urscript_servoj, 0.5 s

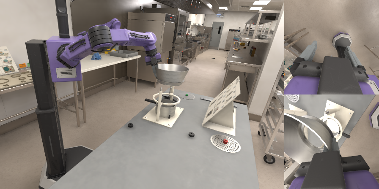R joints 137 55 47 100 73 89 -60, 564 -332 294, 30 -12 -95, -89 32 -32, 7. L joints 111 69 94 100 43 147 155, 465 360 358, 0 0 -100, 0 -100 0, 94. Torso joints 791. Base. Camera 101 -1220 567, 36 85 -38, 93 -36 6
servoj([2.3997, 0.9617, 0.8260, 1.7410, 1.2665, 1.5539, -1.0452]) # right
rq_move(236) # right
servoj([1.9415, 1.2021, 1.6425, 1.7437, 0.7539, 2.5582, 2.7002]) # left
rq_move(0) # left
set_torso([0.791])
set_base([0.000, 0.000, 0.0000])

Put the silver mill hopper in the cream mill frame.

servoj([2.2179, 0.9323, 0.8181, 1.7981, 1.1976, 1.3442, -0.8164]) # right
rq_move(254) # right
servoj([1.9415, 1.2071, 1.6437, 1.7470, 0.7554, 2.5578, 2.6995]) # left
set_base([0.000, 0.000, 0.0001])
